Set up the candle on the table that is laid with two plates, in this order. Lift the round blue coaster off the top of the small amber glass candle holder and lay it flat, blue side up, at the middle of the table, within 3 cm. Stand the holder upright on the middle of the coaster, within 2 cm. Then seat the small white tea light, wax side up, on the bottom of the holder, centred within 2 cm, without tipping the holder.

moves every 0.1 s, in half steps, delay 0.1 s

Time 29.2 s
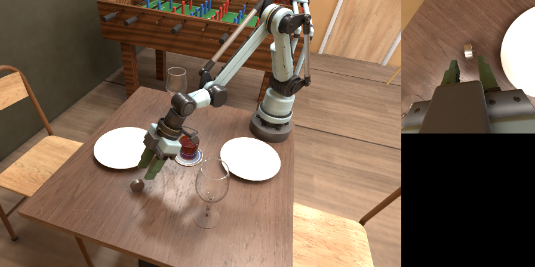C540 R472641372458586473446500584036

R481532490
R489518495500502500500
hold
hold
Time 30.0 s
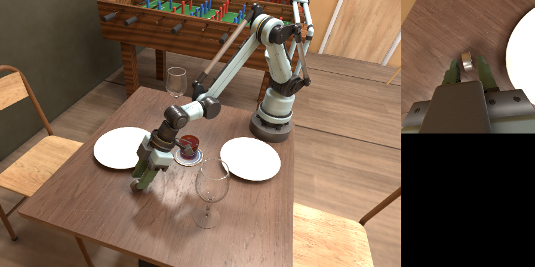C540 R468648370457587475452501588026

hold
hold
hold
R500500500500500500495
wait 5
R500482502
R502464502502500500500
R507446509508498497500
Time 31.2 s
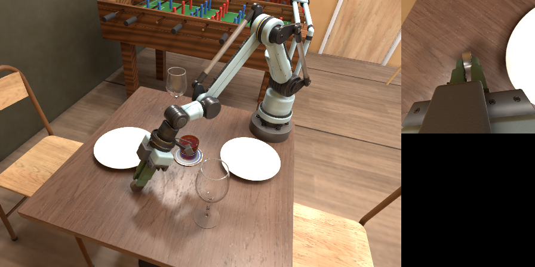C540 R468647370457587475452501588014

R518440518511496493500
R539444537519492489500
R558456557524492487500
R574468571530490484500
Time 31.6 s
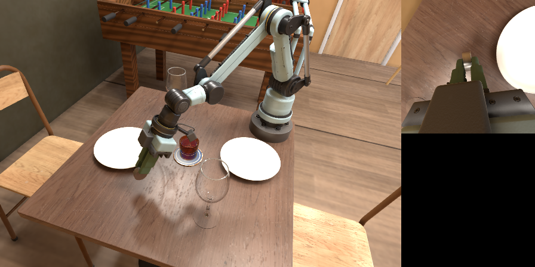C540 R472636373461590481449496586014

R578474577530490484500
R581478578530490484500
R583478578530490484500
R580478576530490482500
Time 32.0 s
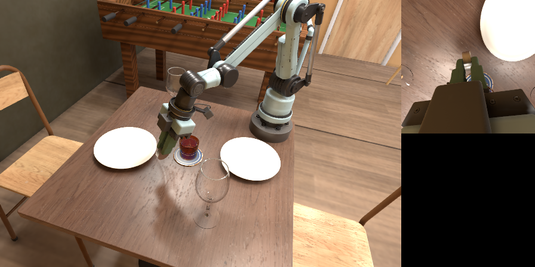C540 R486630388470595497443485581014

R576482573528492482500
R560492559524492485500
R542502543521494489500
R521504521513496492500
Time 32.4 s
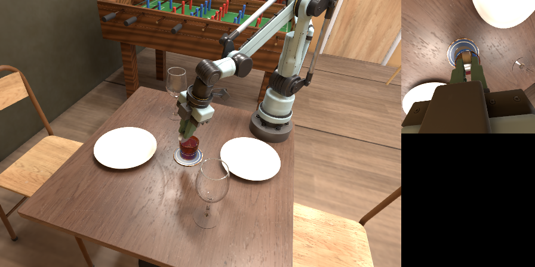C540 R500627402480597513436477574014

hold
hold
hold
R500516502
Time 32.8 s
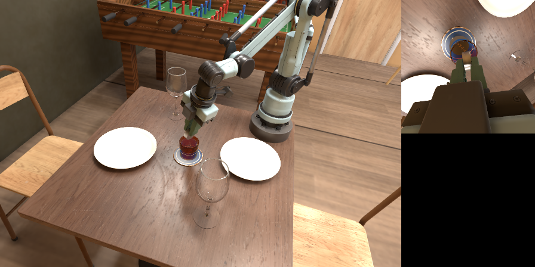C540 R503628405483597518434475571014

R499534504500500502500
R495554505
R495562505
R495560505
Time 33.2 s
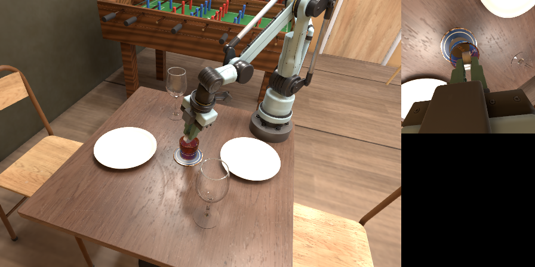C540 R503633405482597519434474571014

R497548504
R498532502
R500522502
R500512500
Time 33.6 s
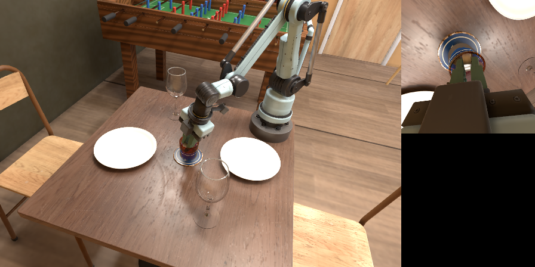C540 R502643406482597519434474571014

R500506500502500500510
R500500500502500500504
R500500500
hold
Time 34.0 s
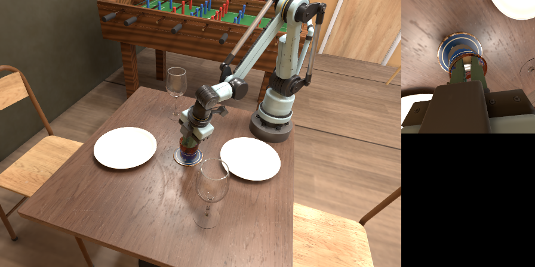C540 R502645406482596519434474571014

hold
hold
hold
hold
R502498498493500495500
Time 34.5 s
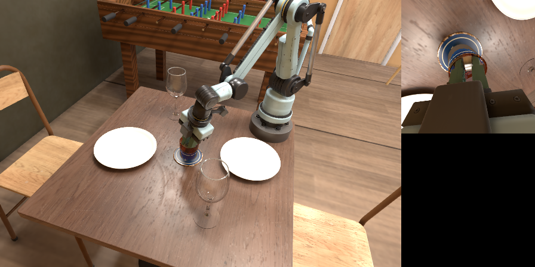C540 R502645406482597519434474571017

R501498496484500488500
R503498496480500482500
R505498495480500482500
R505498495484500484500
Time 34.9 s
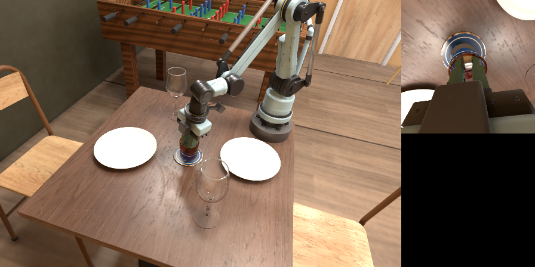C540 R502644406491599510433486573018

R505498495484500486500
R501496496489500489500
R502492498
R502478500498498498500
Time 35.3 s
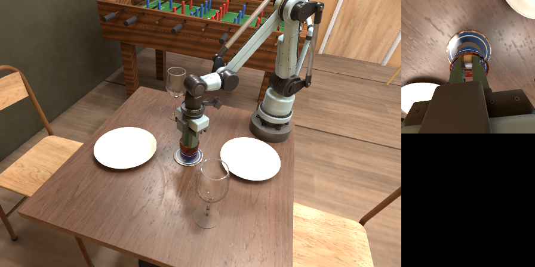C540 R503644405499600501432499573018

R502458502
R504434503
R509418505
R519410510
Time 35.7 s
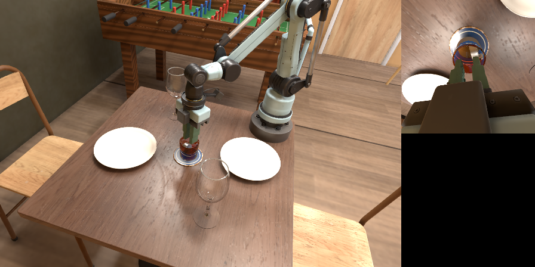C540 R504634405500600500431500573018

R528410515500502500540
R530422514500502500540
R526436513500500500540
R515462508500500500540
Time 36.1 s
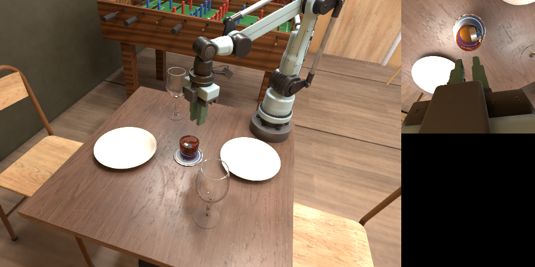C540 R508618408499600500432500573018

R506486503500500500540
R500498500500500500540
R500500500500500500540
R500500500500500500536
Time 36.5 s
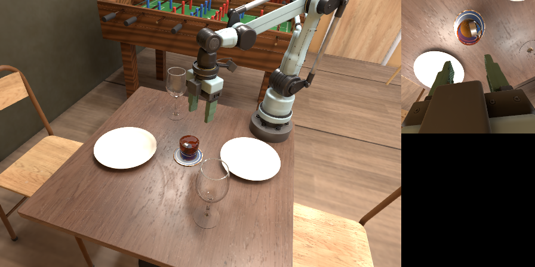C540 R510615408499600500432500573062

hold
hold
hold
R492516499500498498460
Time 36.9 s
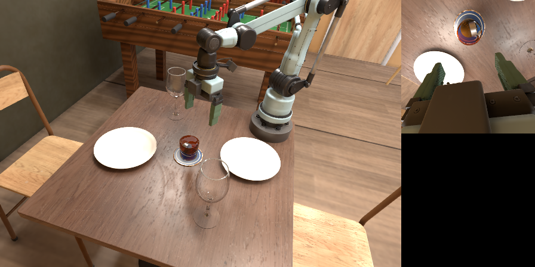C540 R510615408499600500432500573094

R483534496500494498460
R473552495500492500460
R469562494500490500500
R469568494500492500500
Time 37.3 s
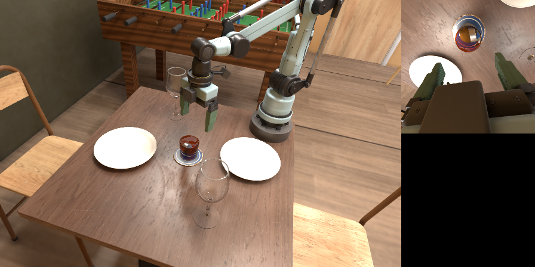C540 R506622408500600500429500570094

R471568494500492500460
R481560496500494500460
R490548499500496500460
R498528500500500500460
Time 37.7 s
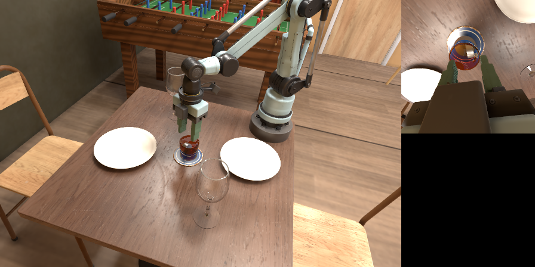C540 R502634407500600500426500567037

R500510500500500500470
hold
hold
hold
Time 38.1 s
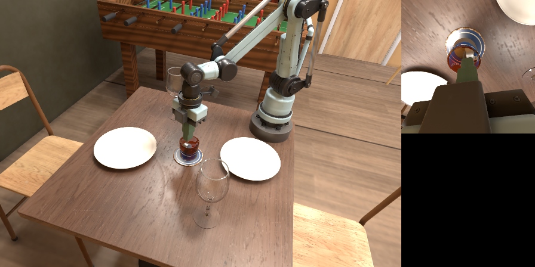C540 R501637407500600500425500567000

R498512498
R498522498
R500528498500500502500
R500526500
R500520500
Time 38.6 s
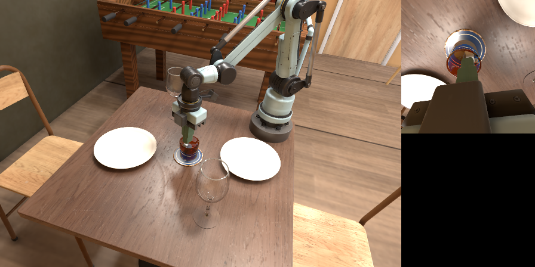C540 R501640406500600500425500567000

R500514500
R500508500
hold
R502502498
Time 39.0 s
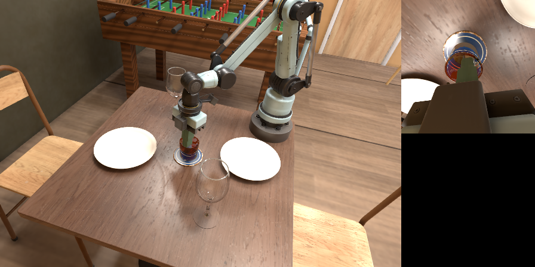C540 R501643406500600500425500567000

R505502495
R507500493
R509500493
R509500493
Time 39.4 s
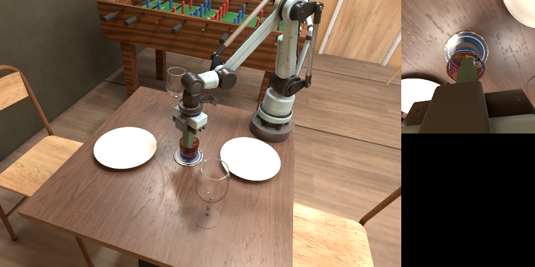C540 R502643406500600500425500567000

R509500491
R509502491
R507502493
R507504495
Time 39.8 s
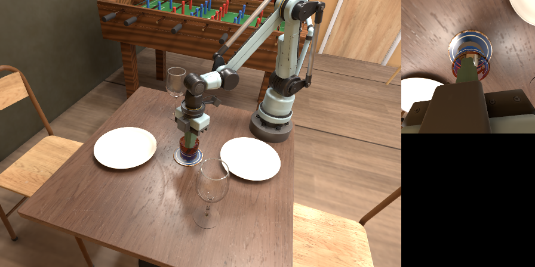C540 R504643404499600500425499567000

R505504495
hold
hold
hold
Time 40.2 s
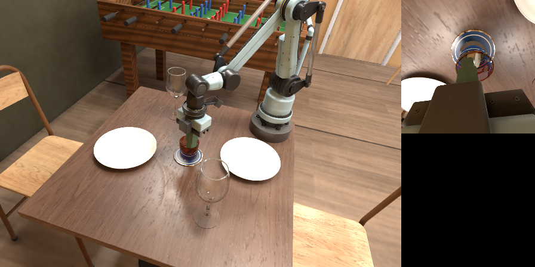C540 R505643403499600500425499567000

R502504500
R502502500
R502500500
R502498500
